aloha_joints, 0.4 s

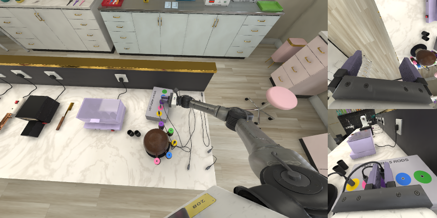R joints 34 39 -62 69 -2 31 -131, 596 -204 131, 60 79 -11, 79 -61 0, 13. L joints 32 113 -27 128 109 -84 51, 300 470 480, 0 0 -100, 42 -91 0, 94. Torso joints 573. Base. Head -26 64. Camera 216 -27 821, 40 -19 -90, -44 -90 0
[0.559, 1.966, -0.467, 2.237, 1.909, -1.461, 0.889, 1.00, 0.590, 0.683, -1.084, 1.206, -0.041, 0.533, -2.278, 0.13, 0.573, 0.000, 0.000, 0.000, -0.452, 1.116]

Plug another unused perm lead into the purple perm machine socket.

[0.560, 1.967, -0.468, 2.237, 1.910, -1.461, 0.889, 1.00, 0.576, 0.657, -1.075, 1.156, -0.047, 0.565, -2.295, 0.00, 0.573, 0.000, 0.000, 0.000, -0.452, 1.116]
